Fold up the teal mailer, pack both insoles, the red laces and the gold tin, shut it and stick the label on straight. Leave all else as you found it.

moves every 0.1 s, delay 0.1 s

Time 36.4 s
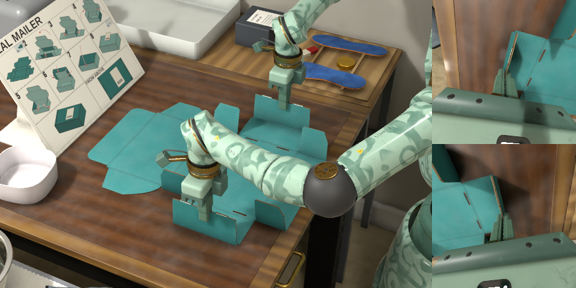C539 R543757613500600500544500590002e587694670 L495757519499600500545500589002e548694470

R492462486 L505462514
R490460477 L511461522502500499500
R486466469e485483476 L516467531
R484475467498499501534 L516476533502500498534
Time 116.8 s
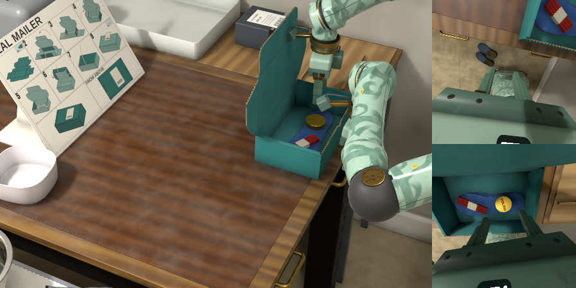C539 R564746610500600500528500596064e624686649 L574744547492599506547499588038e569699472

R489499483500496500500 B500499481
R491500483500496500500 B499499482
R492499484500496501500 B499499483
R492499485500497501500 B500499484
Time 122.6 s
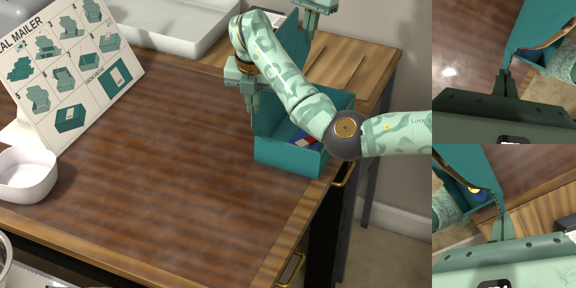C539 R560727644488599487425500567002e636686651 L523725570503598517598500478002e562694506

R509501491500528501500 L513500498500471500500
R508500490500528500500 L513499499500471500500
R507499489500528500500 L513499500500471500500
R506499489500527501500 L513499501500471501500e499499494
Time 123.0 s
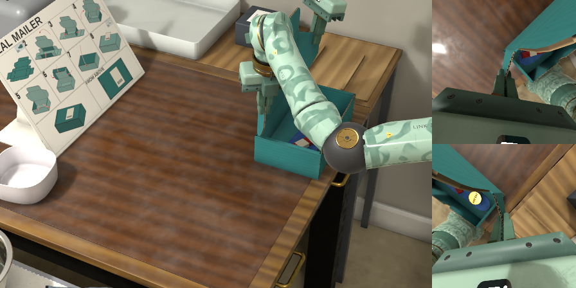C539 R563727640483598493458499591002e642687657 L528725569495598518598501520002e561695498

R507501488501527504500 L514501502502472503500
R508503487502528507500 L516503502503472505500
R508504486502528508500 L516503502505471506500
R507504486501528509500 L516504503506471506500
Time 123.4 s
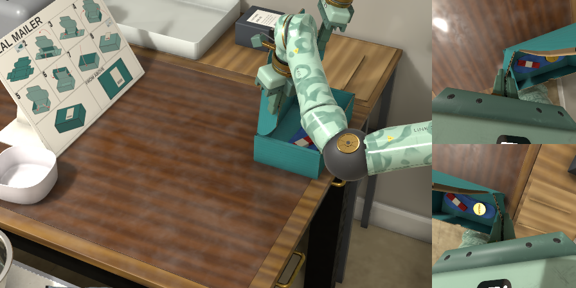C539 R566728635475597503496496600002e645686660 L534726571483597518582504557002e561696494

R505505486500528509500 L515505504507472506500
R504505487500527510500 L514505505507472506500
R503505487499527510500 L512505505508472506500
R503506488499526511500 L512506505509474507500e501506505
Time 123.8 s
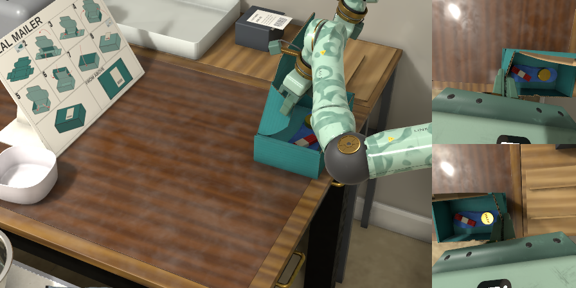C539 R568730629465592515535498594002e646686661 L541728573467593518552502585002e561696492

R508512490503517515500 L513511500510483512500
R513518493507507519500 L514518494511493517500
R515522494510501521500 L514522491511499520500
R514524495510501520500 L513524491510499520500
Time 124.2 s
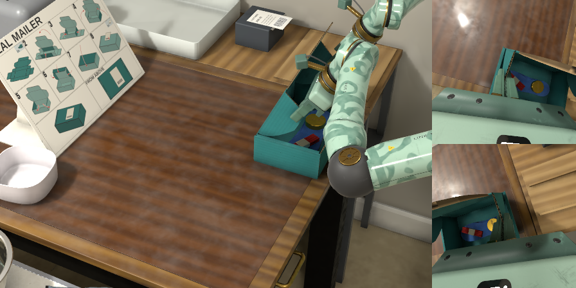C539 R571736624447580527551505586002e648690662 L546733573446581525536495593003e563702490

R511525496509501519500 L511526493510499519500
R509525498508501517500 L508525494509500517500
R507520499506501512500 L505521495506500512500
R504514500503501507500 L503515497504500507500
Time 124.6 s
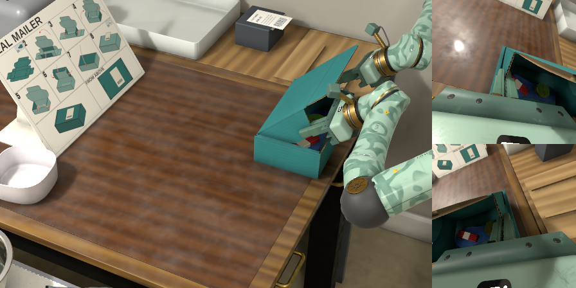C539 R576746622425556537549508587002e655705662 L550743571425555536538492592003e570716482

R502508501501501502500 L502509498
L501505498500499498518
hold
hold
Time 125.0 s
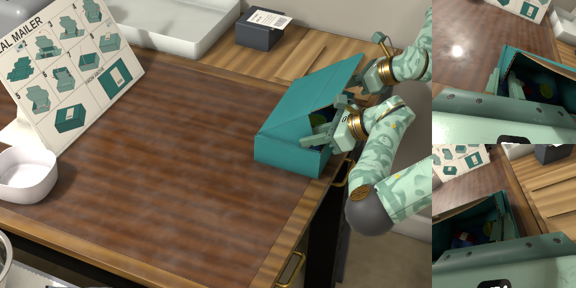C539 R576747622424552538549508587002e656707662 L551745570423553536538491592021e571717481

hold
L502498499
L513490494
L524483489e503504498
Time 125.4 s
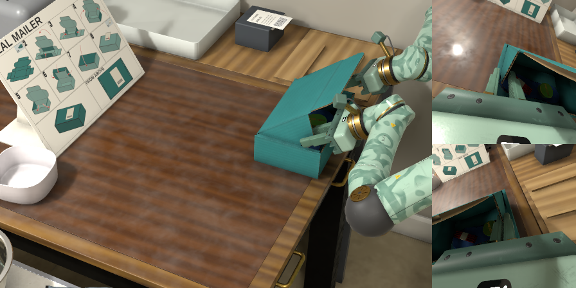C539 R576747622424552538549508587002e656707662 L552745570424554536537491592021e571717481

L525482488e503505499
L517485488498501500497e502502497
L501488476491505496500e496483479
L485490463483510492497e491461459
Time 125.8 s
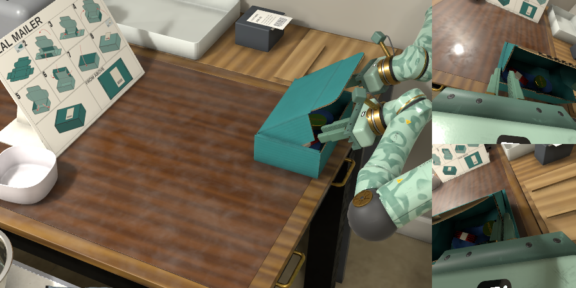C539 R576747622424552538549509587002e656707662 L560738564425556536539493592018e572719480

L474490462478515490500
L469491472477519489496
L464494493477523490500
L461497512478526491500
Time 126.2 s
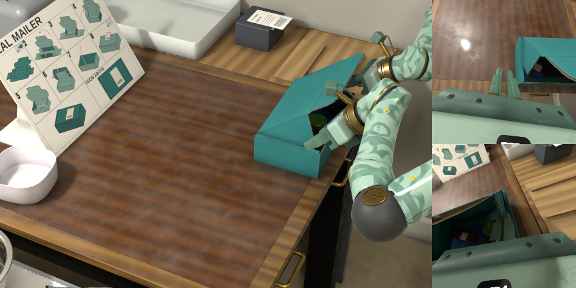C539 R576747622424552538549508587002e656707662 L550735551442575532560513579010e569702463

L459498522480528491500
L459498524482529491490
L460499524484531492500
L463501526486532492500
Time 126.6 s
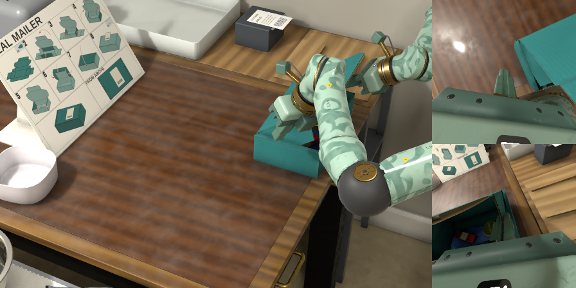C539 R576747622424553538549508587002e656707662 L532734560465590527588521543000e564695472

L474505534488532495500
L487508544490531498500
L499511550492529501500
L505512551493527503500
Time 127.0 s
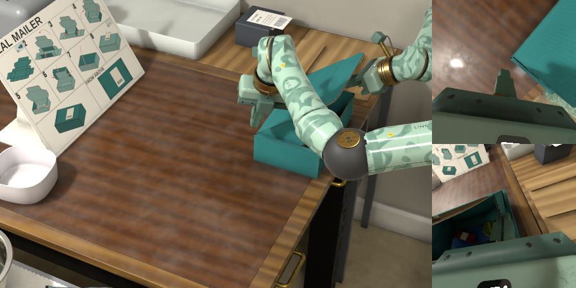C539 R576747622424553538549508587002e656707662 L523736575484596524598518497000e561694493

L509514552494525504500
L509513549496523504500
L506508531497515503500
L502503511499506503500
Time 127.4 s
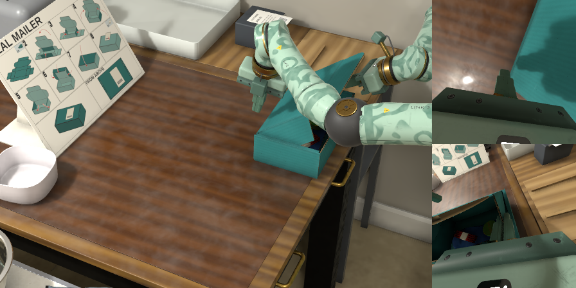C539 R576747622424553538549508587002e656707662 L526742596488597522591519462000e564695517

L500501501500501502500
hold
hold
hold
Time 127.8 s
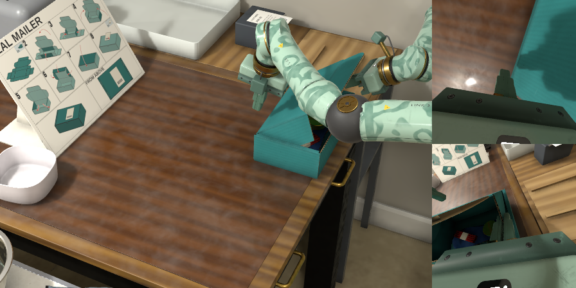C539 R576747622424553538549508587002e656707662 L526742597487597521589521460000e565695520

hold
L501519504
L502538509
L503547508
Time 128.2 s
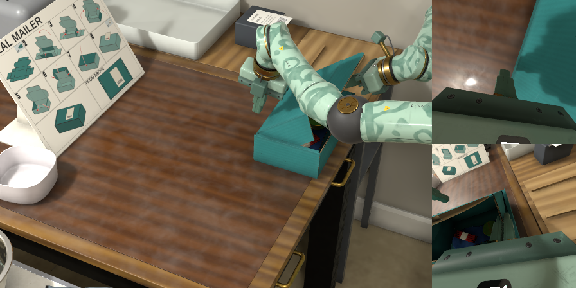C539 R576747622424553538549508587002e656707662 L526747598487597521589521460000e566696521

R500503500499500499518 L503541504
L502526501
R500500499
R511491493500501499500
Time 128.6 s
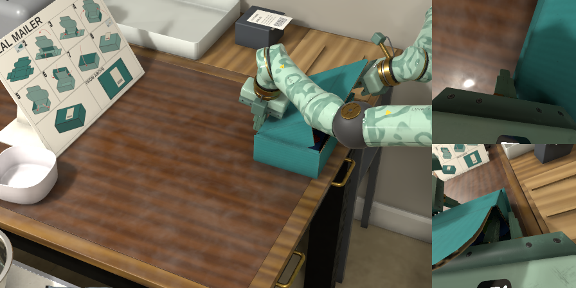C539 R576748622424553538549509587020e656707662 L527760600488597521590520460000e569703525

R523483487e503503500 L500504500
R525482487
R522485488501500499492 L501504500
R526489479502497496500e497511493 L500508500
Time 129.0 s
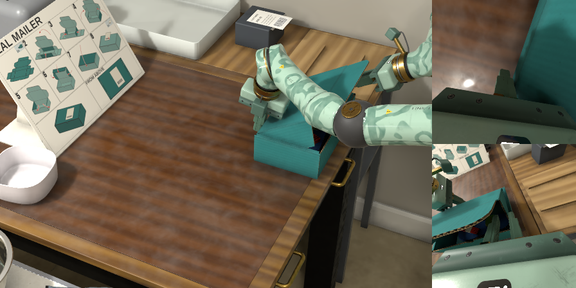C539 R584742618424554538549509587020e657708662 L527760600488597520590519460000e570703525

R531490466503494492497e490516485 L500512500
R524490456503489488500e480515477 L499512500
R510489450503484485500e471506474 L499510500
R497490447501479485500e467494476 L499509500
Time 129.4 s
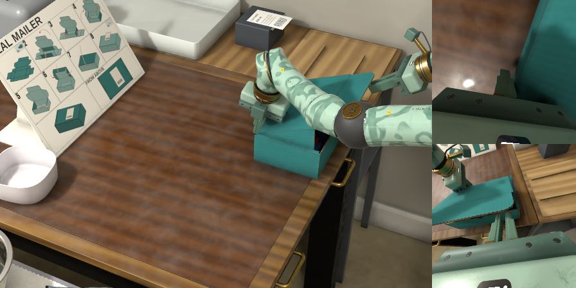C539 R595737603428562531539500592008e653713657 L527763600488597520590520460000e570704526

R489489445499475486500
R486489445498472489500
R485489445498469491492
R485489446497467495500
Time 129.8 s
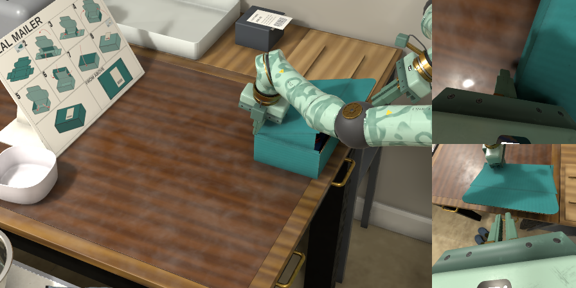C539 R591733581433574506504496600008e641710648 L527764600488597520590519460000e571704527

R486489449497468498500
R491492467497479500500
hold
R499499498499498500500
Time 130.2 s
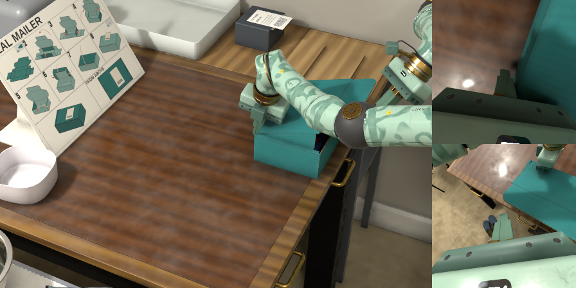C539 R587730564439577480469500595000e636709642 L527764600488597520590519460000e571704527

R500500500
hold
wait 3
R500501500
hold
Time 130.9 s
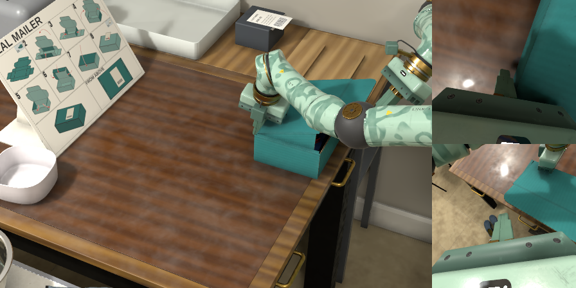C539 R587730564439576479468500595000e637709642 L527764600488597520590520460000e571704526

hold
hold
R489510506 L498503501
R479519511 L497503502
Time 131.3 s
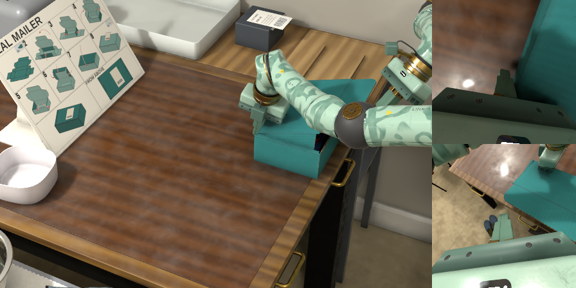C539 R586730564439576479468500595000e637710642 L527764600488597520590520460000e571704526

R482523510
R491520505 L499503501501501501500
R495520503 L500499500
R492520505501500500500 L501495499
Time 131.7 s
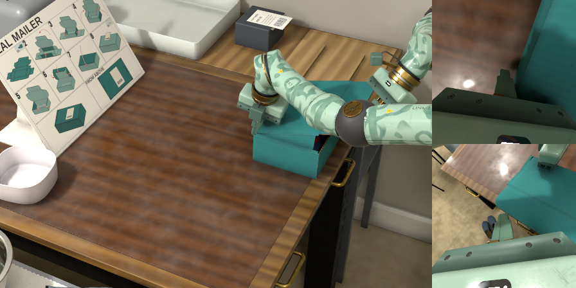C539 R581739567439577479468500595000e640715643 L526764600488597520589520459000e571704528

R486515508502501496500 L502493499
R480508512504501492500 L504491500
R474501520506502488500 L506493500
R473498522507502486500 L505495500
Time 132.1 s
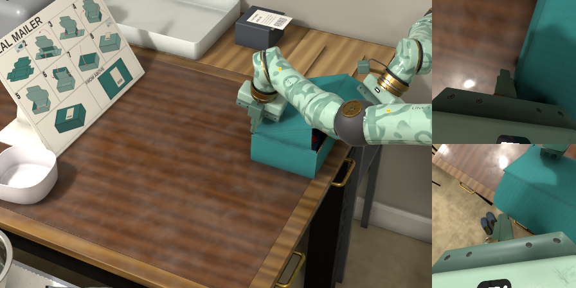C539 R576744570447582480467501594000e640715642 L526761600488597521589520459000e570703527

R476496519506501485500
R478495514506501486500
R481495511506501486500
R485496508505500488500 L500507500
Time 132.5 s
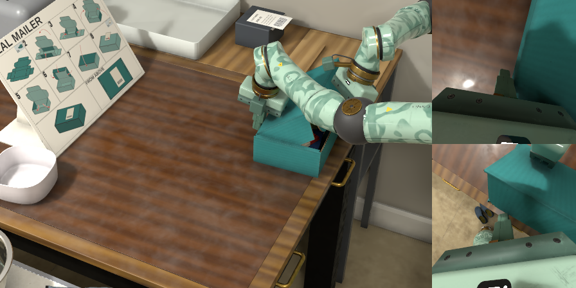C539 R567744576466593488468500595000e632705638 L527759600489597520589518459000e570702527

R491496505503500493500 L500508500
hold
hold
hold
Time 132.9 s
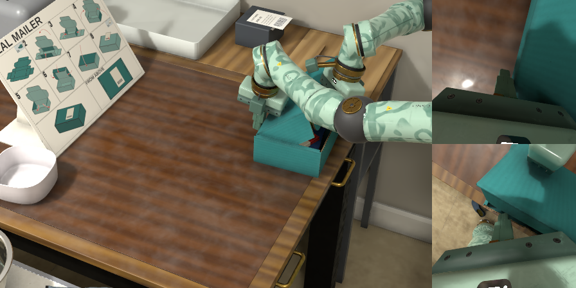C539 R565744577476597491467501595000e628701633 L527759600490598519589517458000e570702528

R501505503502497498500 L497512498502496504500
R504514503503494494500 L495516497502493504500
R506517502504496493500 L495519497503494504500
R506513499503499494500 L496516500
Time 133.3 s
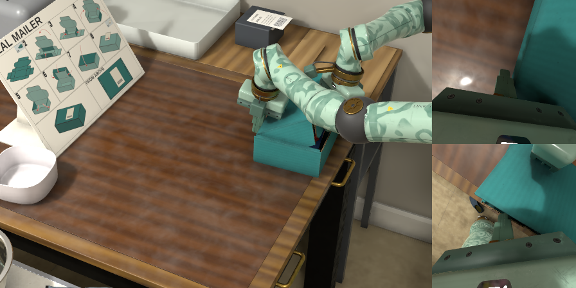C539 R566748578482598492463501593000e627701632 L526762599489598518592517464000e571702528

R505507498502500497500 L497513500
R505501498 L497512501
R509497497 L498511501
R512494495 L498510501
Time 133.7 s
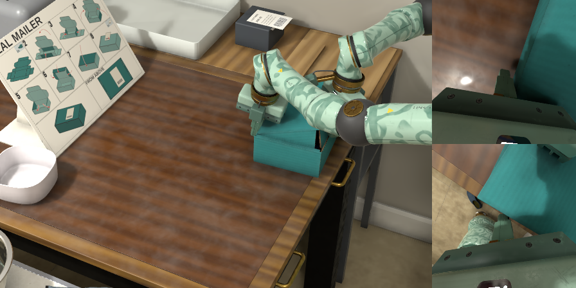C539 R569751577486599494462500593000e627702631 L525765599488597519592519465000e571704528

R514487494
R511482495
R506487497
R502495499
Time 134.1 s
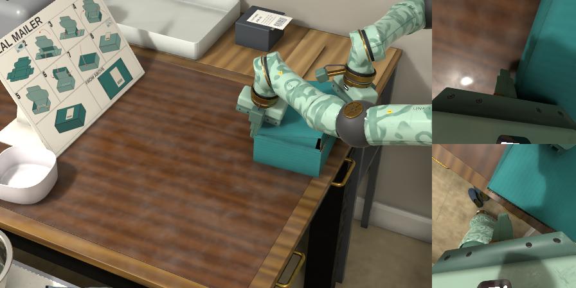C539 R574745575486599495462500593000e627699633 L525766599487597520592520465000e571704528

hold
hold
R498491518501500498500
R495485537501500496500 L499504500
R488488547501500495500
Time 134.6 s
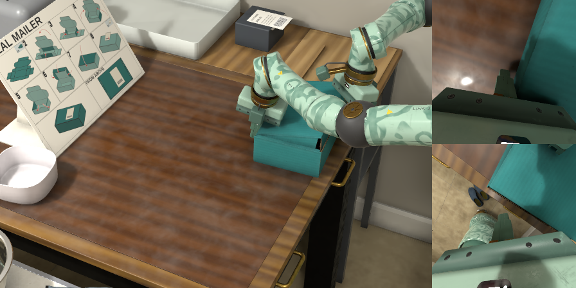C539 R574744577487599495462499593000e627697635 L525766599487597520592520465000e571704528

R483500544502500495500 L499501501
R485517531502500496500 L497483501
R491530517 L495461500501500501510e490482493
R497531506501500499500 L496448494501500500507e486476486
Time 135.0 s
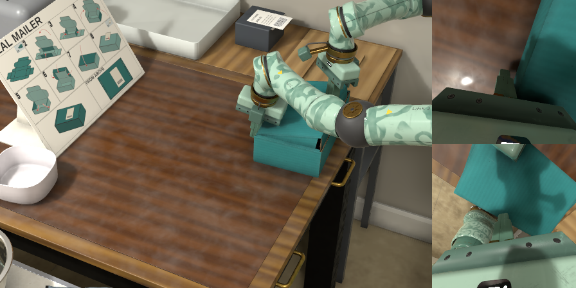C539 R568744594494600497462500593000e629695639 L524764599486597520592520465000e571704527

R500524502 L501450486500500499533
R500514500 L513465474499501495500
L525480465497502490540
L533492459496502487536
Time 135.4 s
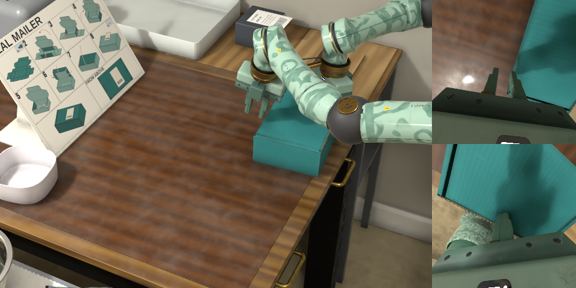C539 R567753596495600497462500593000e630701637 L526744594488597520592518465036e565696518

L535499460496502487540
L531511465497502488520
L524521473497501490500
L514520484
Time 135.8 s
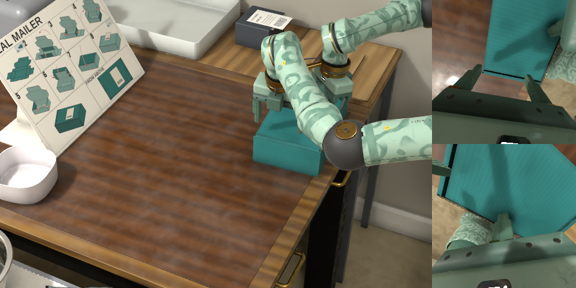C539 R567753596495600498462500593000e630701637 L539744578504599516592502461092e562698502

L506514494
L501510499
L500510499
L500510499
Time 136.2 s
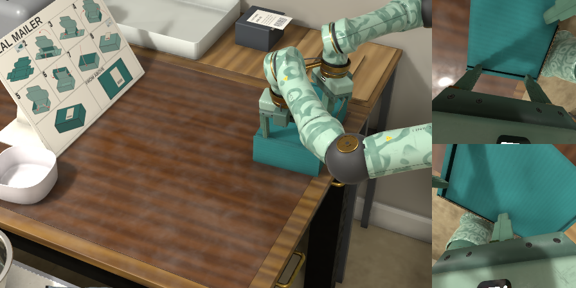C539 R567753596494600498462500593000e630701637 L542749574508598515592498461091e563701498

hold
hold
R499480504501499500500 L500510499499500498500
R498462512503499501510e498479508 L500511499499500499500
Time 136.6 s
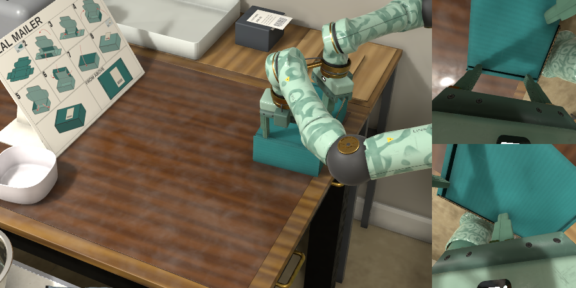C539 R567753596494600498462500593000e630701637 L542750575507598516592500461091e563702497

R494466529508497504509
R492484546514495506513
R489494556516494506500
R489496557517494506509
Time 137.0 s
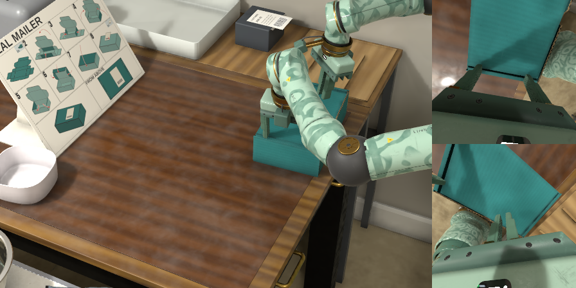C539 R565742607489599509459487590010e631694642 L542750575506598516592501461091e563702497

R489497557517493506500
R489497556517492506505
R489497557517492506500
R489497557518492506506
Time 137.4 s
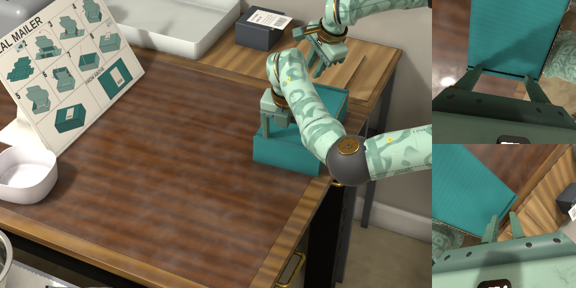C539 R561740631478593530452463580024e635694649 L542750575506598516592501461091e563702497

R489497557518492505500
R489497556518491504506
R489497556518490504500
R489497557518490504506
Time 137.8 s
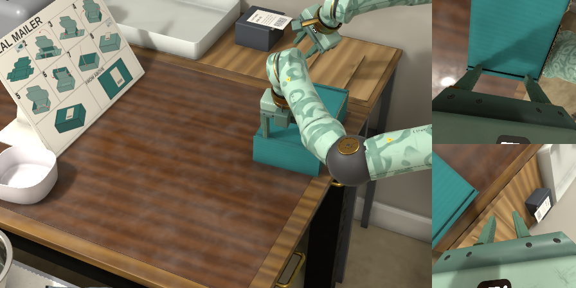C539 R556739654467581548447442562036e641695654 L542750575506598516592501461091e563702497

R489498557517490504500
R491499557516491503500
R498504556513493502500
R505508555509495502500
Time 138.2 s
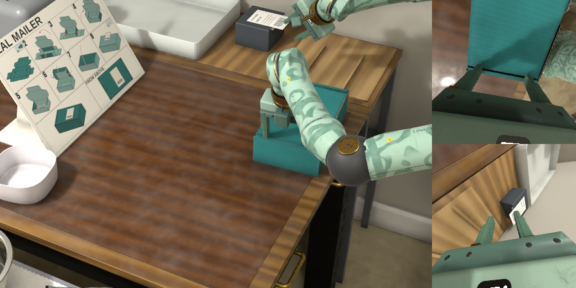C539 R552738678456566561443427538042e646695659 L542750575506598516592501461091e563702497

R511513554e518500513
R514515550501498501503e516499512
R510510532
hold
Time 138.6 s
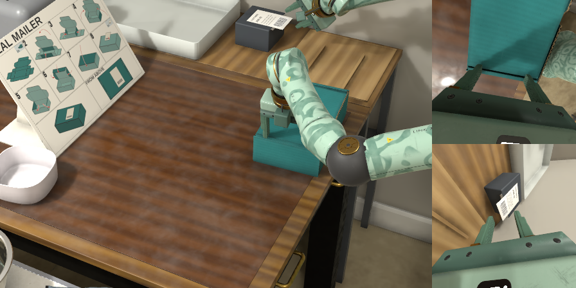C539 R556742700452561564442424529045e653696664 L542750575506598516592501461091e563702497

R499501500
hold
hold
hold
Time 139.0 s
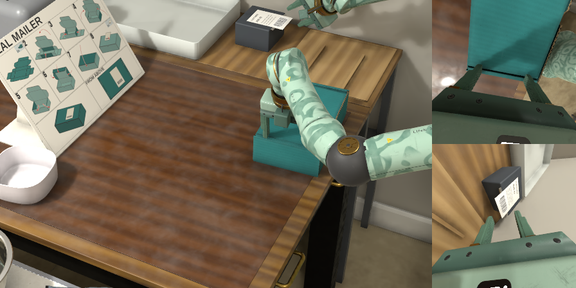C539 R557743703451560563443423529045e654696665 L542750575506598516592501461091e563702497

hold
R498501500
R497502500
hold
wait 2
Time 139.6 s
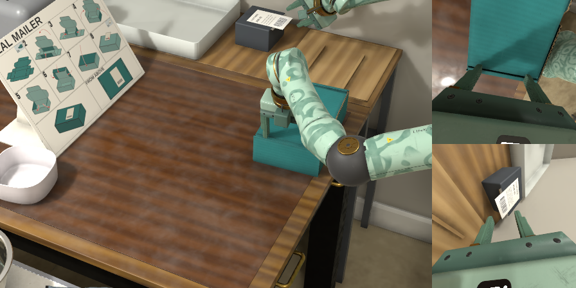C539 R556743703451560563443423529045e653696665 L542750575506598516592501461091e563702497

R493510510
R487519520
R486522521
R488516516
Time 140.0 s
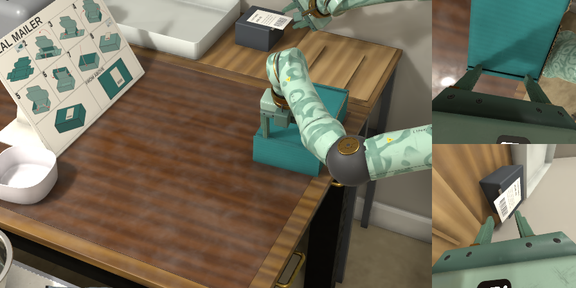C539 R553748708452561563442424529045e650697662 L542750575506598516592501461091e563702497

R493509509
hold
hold
hold
hold
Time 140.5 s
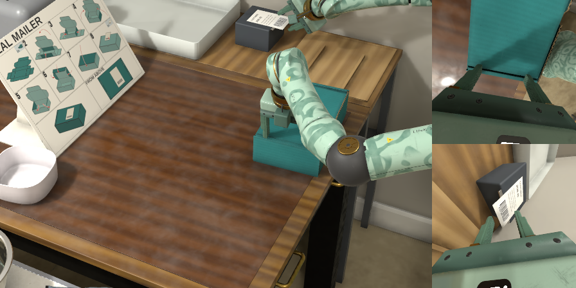C539 R551751711451560563443423529045e644699656 L542750575506598516592501461091e563702497

R498501500500500500460
R498501500500500500460
R499501500500500500466
R497499502
hold
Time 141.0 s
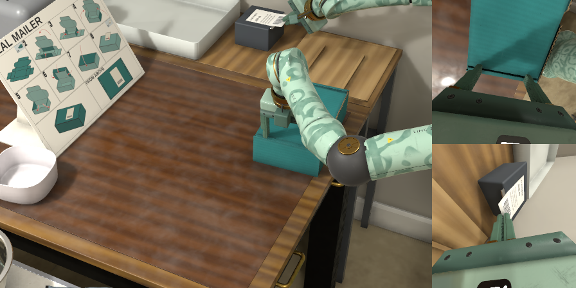C539 R551750711451560563443423529000e645699657 L542750575506598516592501461091e563702497

hold
hold
hold
hold
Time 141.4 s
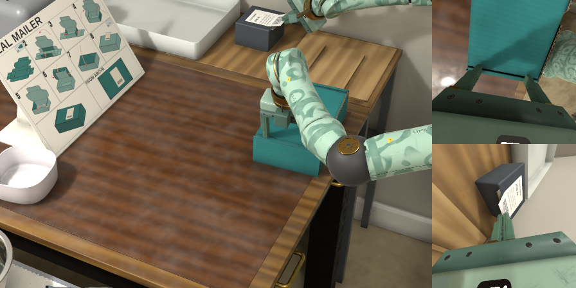C539 R551750711451560563443423529001e644699657 L542750575506598516592501461091e563702497

R496489500
R493475498500500499500
R492465485502501502500
R493465470504501506500
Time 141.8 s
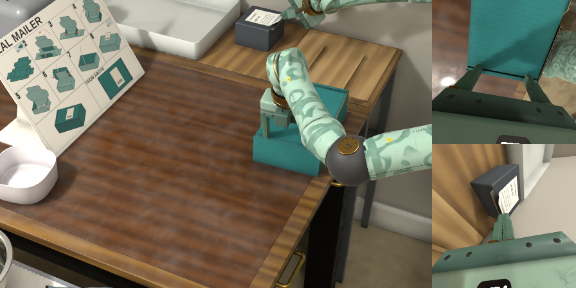C539 R549744711451559564443423529000e645695658 L542750575506598516592501461091e563702497

R497476459507502510500
R500490451508502513500e513510507
R501496445509500516500e511516503
R501496444509499517500e507520498
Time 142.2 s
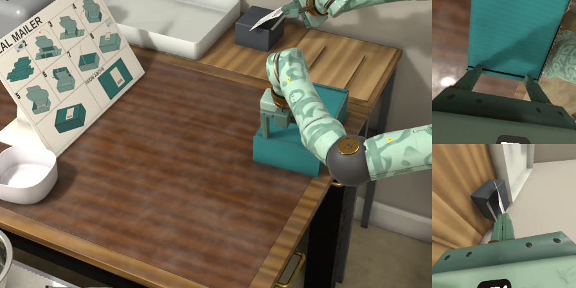C539 R549735695445547569455414523000e649697661 L542750575506598516592501461091e563702497

R502497444508497516500e504522495
R502498448507496514500e502521493
R501499466504497509500
hold
